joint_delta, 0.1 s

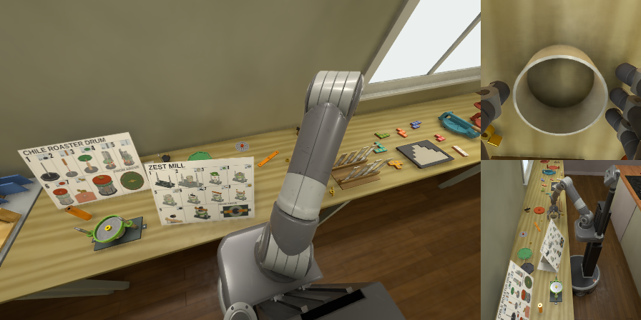R joints 33 38 -19 111 10 39 -75, 393 -379 46, 0 0 -100, 100 -1 0, 117, tips 0 -72 176, 30 69 178, 0 69 178, -30 69 178. Torso joints 859. Base. Head -16 52. Camera 13 136 824, 60 -17 -78, -28 -96 0

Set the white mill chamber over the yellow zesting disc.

R500499500501500500500493t500506500i500496500m500496500r500495500 B500500500 E500500
